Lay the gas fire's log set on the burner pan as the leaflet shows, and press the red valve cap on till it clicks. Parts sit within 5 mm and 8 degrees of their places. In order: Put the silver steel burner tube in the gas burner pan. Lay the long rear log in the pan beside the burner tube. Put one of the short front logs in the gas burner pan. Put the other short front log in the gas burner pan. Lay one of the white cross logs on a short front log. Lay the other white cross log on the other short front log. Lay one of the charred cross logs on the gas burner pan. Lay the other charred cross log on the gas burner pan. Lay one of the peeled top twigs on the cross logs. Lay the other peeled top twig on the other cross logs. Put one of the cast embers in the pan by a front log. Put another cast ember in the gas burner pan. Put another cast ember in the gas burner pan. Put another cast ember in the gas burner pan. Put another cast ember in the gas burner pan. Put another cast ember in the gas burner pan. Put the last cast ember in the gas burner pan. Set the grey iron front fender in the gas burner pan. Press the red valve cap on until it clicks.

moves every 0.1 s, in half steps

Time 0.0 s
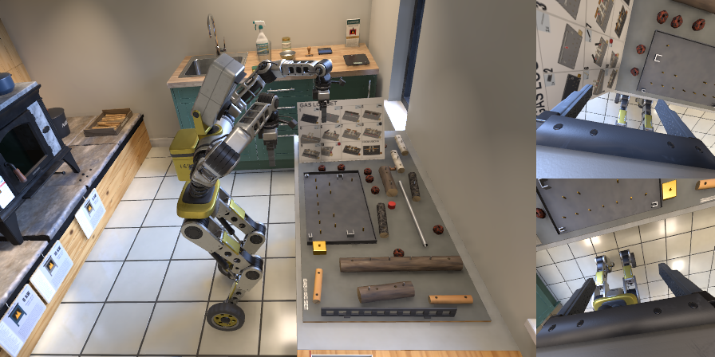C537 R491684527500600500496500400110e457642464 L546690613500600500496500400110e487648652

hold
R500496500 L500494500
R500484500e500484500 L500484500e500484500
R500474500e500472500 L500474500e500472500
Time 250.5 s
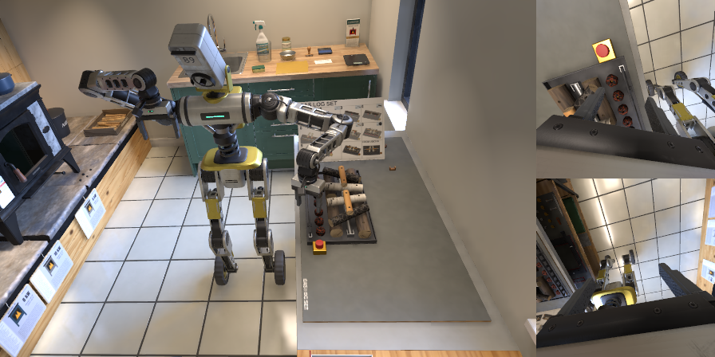C537 R392656527500600500400500504110e330613561 L521723497500600500415500553071e557675558

hold
hold
hold
hold
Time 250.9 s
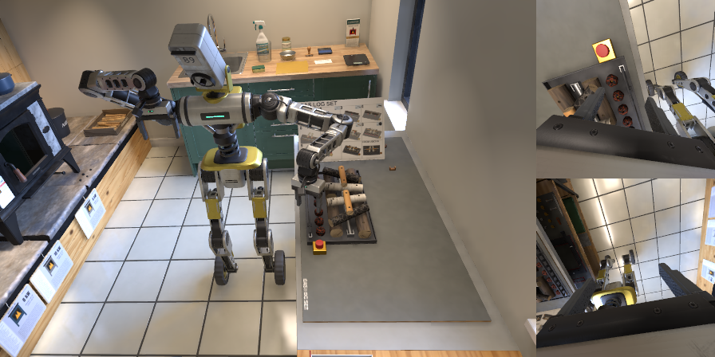C537 R392656527500600500400500504110e330613561 L521723497500600500415500553071e557675558

done
